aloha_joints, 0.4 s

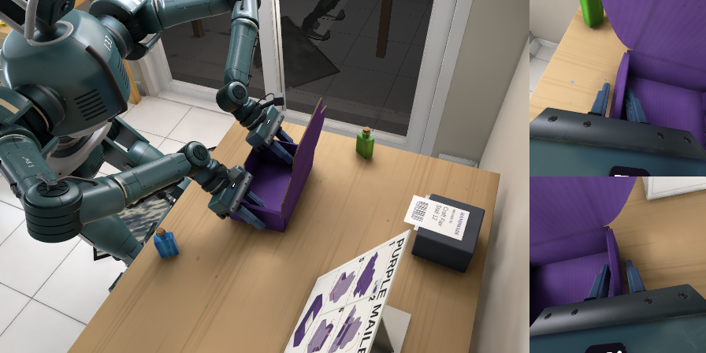R joints 99 31 -116 110 -138 64 -84, 550 -104 32, 69 2 -72, 3 -100 0, 28. L joints 98 31 -114 110 -137 67 -82, 546 105 33, 69 1 -73, 2 -100 1, 28. Torso joints 247. Base. Camera 855 -636 852, -31 59 -74, 92 38 -9
[1.712, 0.538, -1.994, 1.922, -2.397, 1.172, -1.431, 0.26, 1.736, 0.537, -2.032, 1.912, -2.404, 1.110, -1.463, 0.26, 0.247, 0.000, 0.000, 0.000]

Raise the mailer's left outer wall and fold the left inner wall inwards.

[1.813, 0.612, -1.923, 2.151, -2.340, 1.327, -1.344, 0.26, 1.855, 0.639, -1.973, 2.147, -2.314, 1.248, -1.431, 0.29, 0.248, 0.000, 0.000, 0.000]
